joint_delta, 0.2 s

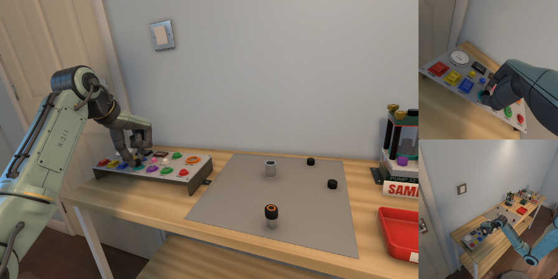R joints -36 0 131 -6 -94 10, 438 264 78, -1 3 -100, 91 42 0, 5, tips 20 40 148, 21 74 150, 8 54 76, -14 52 67. Torso joints 588. Camera 244 -344 333, 57 74 -35, 76 -64 -12

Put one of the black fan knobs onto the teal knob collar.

R500501501500498500499t500499500i500500500m500499501r501499501
